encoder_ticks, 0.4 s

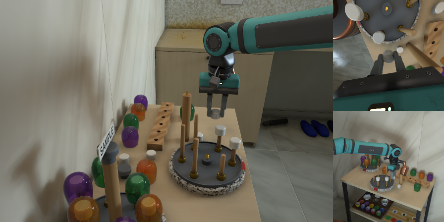R joints 41 -1 106 0 74 53, 502 -381 909, 0 0 -100, 100 -6 0, 29. Camera 620 371 1316, 4 -88 -47, -100 -4 0
2512,2040,3253,2047,2894,2648,29

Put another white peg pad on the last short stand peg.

2417,1968,3297,2050,2924,2742,23
